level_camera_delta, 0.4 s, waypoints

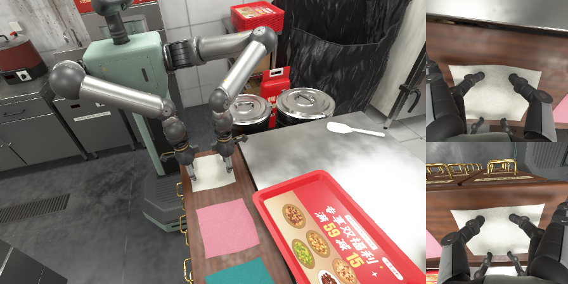R -166 722 616, 10 99 2, -22 0 98, 44, tips 0 -32 145, 23 101 130, 0 30 147, -23 101 130. L -22 726 646, 0 100 0, 22 0 -98, 44, tips 0 31 145, 23 -101 131, 0 -30 146, -23 -101 131. Camera 729, -7 67 73, 99 11 0

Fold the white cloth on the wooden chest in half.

R500507500500500500496t500503500i500501499m500498500r500501499 L500503501500500500497t500497501i500498499m500503500r500498499
